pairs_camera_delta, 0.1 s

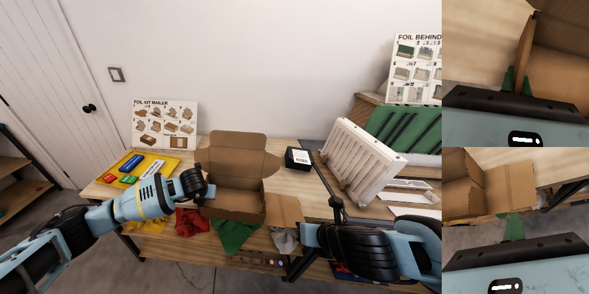R 253 255 461, -3 33 94, 99 11 -1, 0. L -68 208 625, 7 48 88, 99 7 -12, 9. Base. Head 5 35. Camera 1401, 0 -82 -57

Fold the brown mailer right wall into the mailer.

R: position x=+18 y=+18 z=+7 rotation rx=+2.5 ry=-1.7 rz=+0.7 | L: position x=-1 y=+10 z=+6 rotation rx=+0.5 ry=-0.2 rz=+0.1 grip=-4 | base forward=+0 left=+0 turn_left=+0.0
